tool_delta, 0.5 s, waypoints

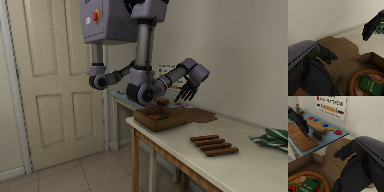R 209 211 909, -49 84 25, 45 -1 89, 96, tips 15 -11 124, 25 100 126, 5 105 125, -16 105 122, -39 101 104. L 75 210 1073, 14 84 -53, -97 0 -25, 96, tips 15 10 124, 26 -104 125, 5 -104 125, -16 -104 122, -39 -101 104. Base. Camera 370, 0 22 98, 100 -2 0

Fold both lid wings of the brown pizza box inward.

R500499500501499499500t500500500i501504498m500500500r500500500l500501500 L501501500500500500500t500500500i500500500m500500500r500500500l500499499 B529511431
